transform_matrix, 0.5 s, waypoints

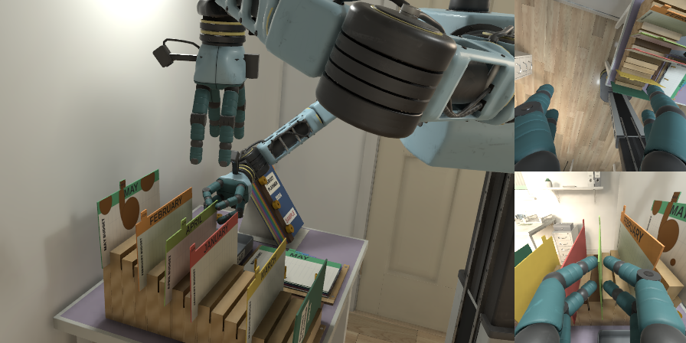R 474 -117 202, 25 95 -21, 97 -25 0, 6, tips 19 -10 131, 19 12 132, -19 11 131, -19 -12 131. L 415 218 461, 0 0 -100, 0 -100 0, 112, tips 19 66 131, 19 -66 131, -19 -66 131, -19 66 131. Base. Camera 301 895 663, 8 -94 -33, -99 -11 6
right matrix: 0.053 0.968 0.246 0.474 0.199 -0.252 0.947 -0.117 0.979 -0.001 -0.206 0.202; gripper: 0.006; thumb: 0.019 -0.010 0.131; index: 0.019 0.012 0.132; middle: -0.019 0.011 0.131; ring: -0.019 -0.012 0.131
left matrix: 1.000 0.000 -0.002 0.415 0.000 -1.000 0.001 0.218 -0.002 -0.001 -1.000 0.461; gripper: 0.112; thumb: 0.019 0.066 0.131; index: 0.019 -0.066 0.131; middle: -0.019 -0.066 0.131; ring: -0.019 0.066 0.131
base: 0.000 0.000 0.000

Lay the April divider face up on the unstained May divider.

right matrix: 0.052 0.967 0.250 0.474 0.197 -0.256 0.946 -0.117 0.979 0.000 -0.204 0.214; gripper: 0.000; thumb: 0.019 -0.001 0.129; index: 0.019 -0.001 0.128; middle: -0.019 0.001 0.128; ring: -0.019 -0.002 0.128
left matrix: 1.000 0.000 -0.002 0.416 0.000 -1.000 0.002 0.217 -0.002 -0.002 -1.000 0.461
